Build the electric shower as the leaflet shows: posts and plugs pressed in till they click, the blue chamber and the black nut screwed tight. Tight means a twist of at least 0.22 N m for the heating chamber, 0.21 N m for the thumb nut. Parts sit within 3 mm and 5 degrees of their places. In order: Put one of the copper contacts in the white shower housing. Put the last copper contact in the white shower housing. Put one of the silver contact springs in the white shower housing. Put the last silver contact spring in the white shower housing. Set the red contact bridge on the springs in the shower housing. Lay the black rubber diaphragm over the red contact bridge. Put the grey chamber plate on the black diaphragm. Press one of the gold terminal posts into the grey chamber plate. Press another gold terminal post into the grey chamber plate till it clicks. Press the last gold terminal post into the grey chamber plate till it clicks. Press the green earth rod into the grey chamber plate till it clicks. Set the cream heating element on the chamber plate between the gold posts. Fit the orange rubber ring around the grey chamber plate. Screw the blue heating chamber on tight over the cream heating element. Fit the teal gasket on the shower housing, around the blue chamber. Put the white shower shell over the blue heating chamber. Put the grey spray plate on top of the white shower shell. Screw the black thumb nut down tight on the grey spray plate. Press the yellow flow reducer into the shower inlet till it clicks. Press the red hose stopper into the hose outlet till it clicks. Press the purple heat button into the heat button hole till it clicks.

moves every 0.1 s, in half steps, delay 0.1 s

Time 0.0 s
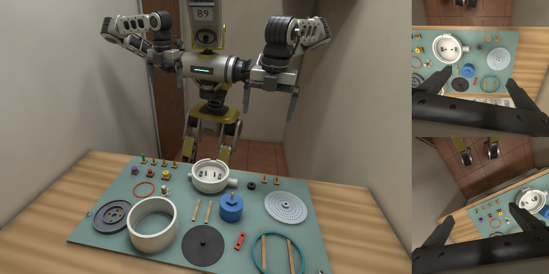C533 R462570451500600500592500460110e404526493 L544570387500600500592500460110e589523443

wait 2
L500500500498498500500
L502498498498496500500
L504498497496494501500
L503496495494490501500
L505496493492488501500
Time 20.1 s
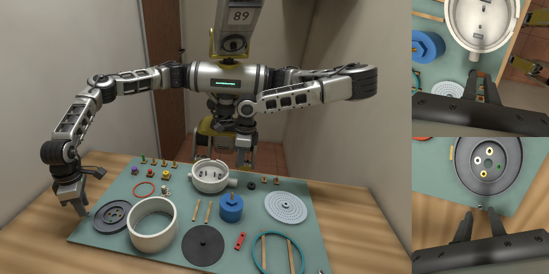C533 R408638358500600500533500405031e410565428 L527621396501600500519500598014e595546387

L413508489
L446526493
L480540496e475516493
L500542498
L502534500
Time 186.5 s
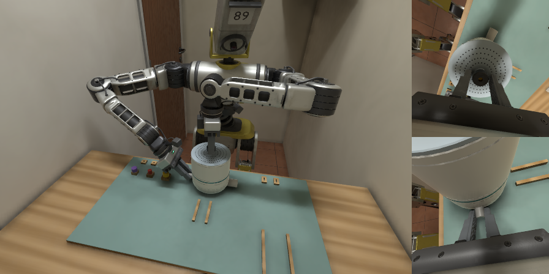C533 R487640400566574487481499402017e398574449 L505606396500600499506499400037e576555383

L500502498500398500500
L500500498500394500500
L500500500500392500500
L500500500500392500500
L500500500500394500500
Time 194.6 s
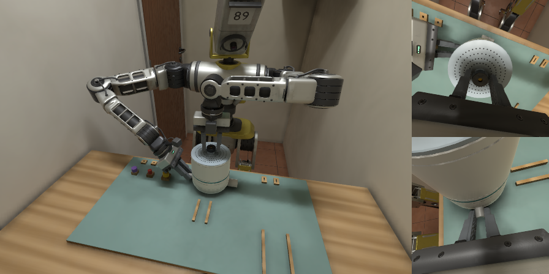C533 R487640400566574487481499402017e398574449 L506607396500600500599500511037e576548384

L500502500500392500500
L500502500500394500500e501480506
L498500500500394502500
L500500500500394502500
L500500500500394500500
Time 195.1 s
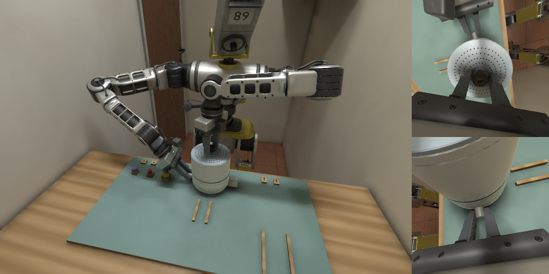C533 R487640400566574487481499402017e398574449 L505607396500600500554500584037e576544385

L500500498500392500500e497476508
L500500498500392500500
L500500500500394500500
L500500500500394500500
L498500500500394502500e497472514
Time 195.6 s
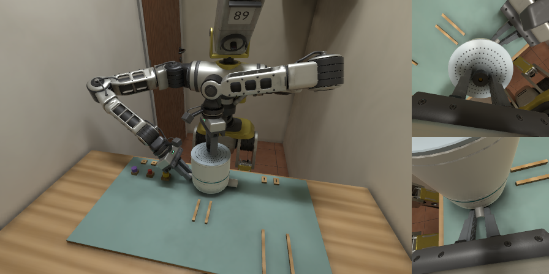C533 R487640400566574487481499402017e398574449 L506607396500600500452500587037e576537388

L500500500500394502500
L500500500500394500500
L500500500500392500500
L500500500500392500500
L500500500500394500500
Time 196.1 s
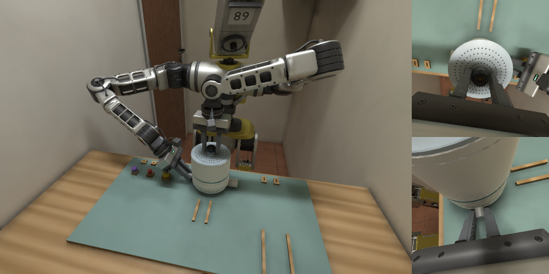C533 R487640400566574487481499402017e398574449 L506607396499600499400499508037e574530391

L500500498500394500500e488468519
L500500498500394500500
L500500500500416500500
L500500500500458500500
hold
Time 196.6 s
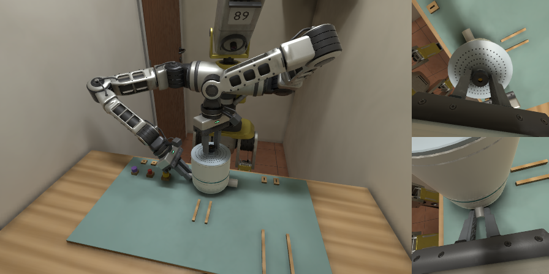C533 R487640400566574487481499402017e398574449 L506607396500600499429499430037e572524395

hold
L500500500500500500463
hold
hold
hold
